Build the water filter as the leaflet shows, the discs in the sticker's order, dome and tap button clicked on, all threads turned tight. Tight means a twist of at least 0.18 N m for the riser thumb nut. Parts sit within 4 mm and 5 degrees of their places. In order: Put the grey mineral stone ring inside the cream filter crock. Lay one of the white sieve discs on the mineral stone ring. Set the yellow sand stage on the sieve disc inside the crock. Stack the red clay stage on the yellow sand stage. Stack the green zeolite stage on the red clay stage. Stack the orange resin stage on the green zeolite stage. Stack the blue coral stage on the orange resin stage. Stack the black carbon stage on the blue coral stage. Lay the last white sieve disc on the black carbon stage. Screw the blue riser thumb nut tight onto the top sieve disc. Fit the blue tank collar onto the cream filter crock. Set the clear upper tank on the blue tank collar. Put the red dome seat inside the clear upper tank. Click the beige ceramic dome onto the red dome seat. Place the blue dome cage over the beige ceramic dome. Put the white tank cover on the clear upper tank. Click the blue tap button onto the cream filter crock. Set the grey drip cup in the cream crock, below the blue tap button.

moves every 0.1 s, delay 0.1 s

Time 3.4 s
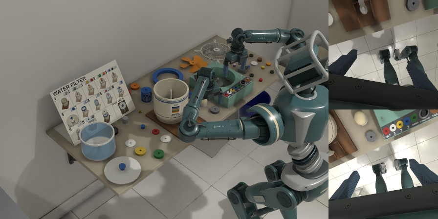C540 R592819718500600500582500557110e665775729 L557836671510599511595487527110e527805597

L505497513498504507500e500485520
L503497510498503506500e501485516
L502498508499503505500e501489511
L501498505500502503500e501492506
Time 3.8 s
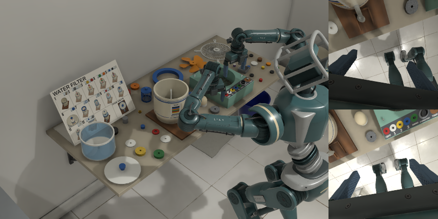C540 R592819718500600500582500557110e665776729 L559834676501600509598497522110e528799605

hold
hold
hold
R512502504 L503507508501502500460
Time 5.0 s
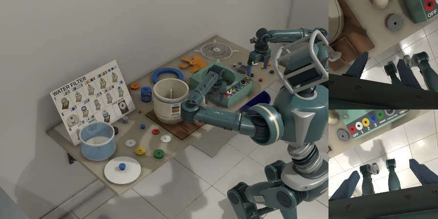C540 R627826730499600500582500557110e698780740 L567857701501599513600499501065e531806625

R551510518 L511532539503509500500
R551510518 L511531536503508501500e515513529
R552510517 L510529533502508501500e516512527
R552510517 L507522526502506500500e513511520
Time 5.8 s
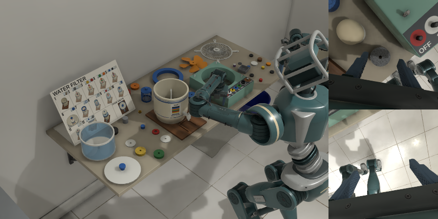C540 R675836746500600500582500557110e747798728 L574876724503598517598500482065e541817646

R546510515
R536508512
R525505508
R512503504
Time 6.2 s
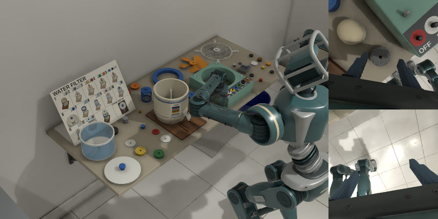C540 R692840751500600500582500557110e757804719 L573876724503598517598500482065e541817645

hold
R500500500
hold
L500502500
L498509498
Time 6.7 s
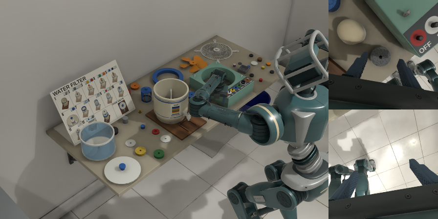C540 R693840751500600500582500557110e757805718 L573876724503598517598500482065e541816645

L497517497
L497520497
L498520498
L499516499
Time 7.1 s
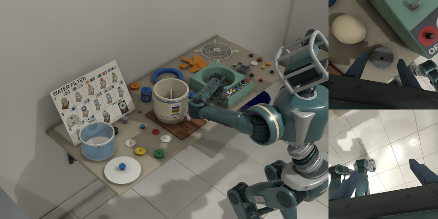C540 R693840751500600500582500557110e757805718 L572883722503598517598500482065e541821644

L500512500
L500507500
hold
hold
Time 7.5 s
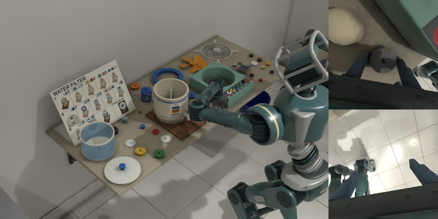C540 R693840751500600500582500557110e757805718 L572888722503598517598500482065e541822644

L500500500500500500495
hold
L500500500500500500495
hold
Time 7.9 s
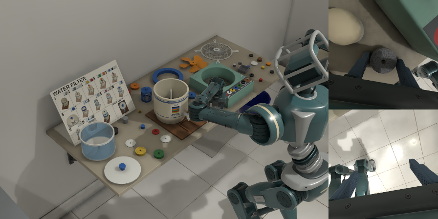C540 R693840751500600500582500557110e757805718 L572888722503598517598500482060e541822644

L500500500500500500495
hold
hold
hold
L499487500500500500495
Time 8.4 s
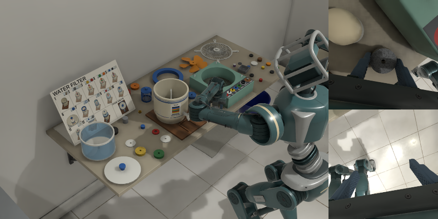C540 R693840751500600500582500557110e757805718 L572888722503598517598500482053e541822644

L498473500500499500500
L493460498500497500500e494478497
L489452497500495500500
L483448496500494500500
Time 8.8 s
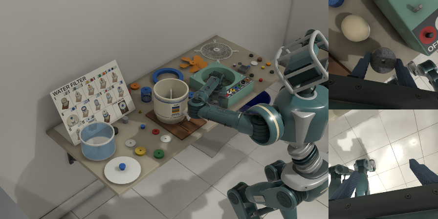C540 R693840751500600500582500557110e757805718 L570875722502598517599500485053e540817643

L479449495499494500500
L474451495499494500500
L471453495500494500500
L466456495500494500500e495478488
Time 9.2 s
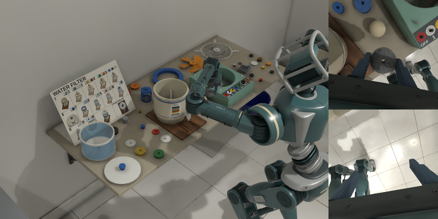C540 R693840751500600500582500557110e757805718 L560853720501599517600500495053e537807640

L462460495500494500500e496480489
L457466495500493501500e497484490
L453474494500494501500e497489490
L448484493500494500500e497494491
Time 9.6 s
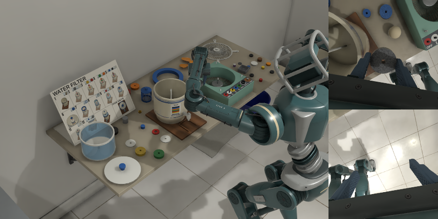C540 R693840751500600500582500557110e757804718 L540835717499599517600500505053e535798634

L445492492500494500500e498496493
L447501492500494501500
L452505492500494501500
L462507492500495501500
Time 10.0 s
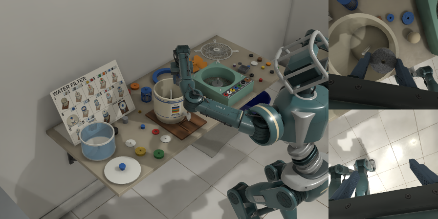C540 R693840751500600500582500557110e757805718 L518834713498599517599499514053e534798632

L474506494500497501500
L487503497
hold
hold
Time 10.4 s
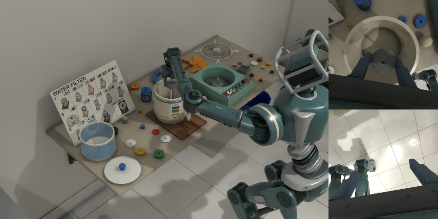C540 R693840751500600500582500557110e757805718 L510836712497599517599500517053e534798632

hold
L500507499
L499514498
L499514499
L500511500
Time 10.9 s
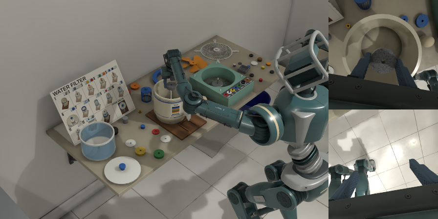C540 R693840751500600500582500557110e757805718 L510839711497599517599500517053e533800631

L501516500
L500525500
L500535500e498513494
L500541499e497515495
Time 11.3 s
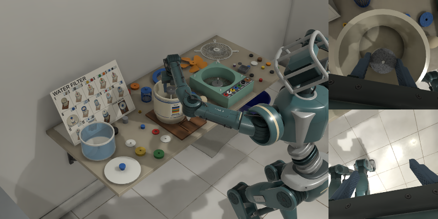C540 R693840751500600500582500557110e757805718 L510847711497599517599500517053e533804630

L500535499
L501525500
L501512500
L500504500
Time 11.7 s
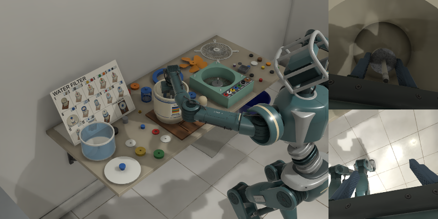C540 R693840751500600500582500557110e757805718 L510862711497599517599500517053e532810629

hold
hold
L500499500500500499511
hold
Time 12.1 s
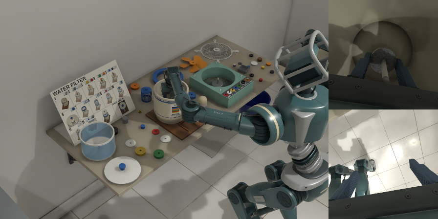C540 R693840751500600500582500557110e757805718 L510863711497599517599500517054e532810629

hold
hold
L500498500
L500488500
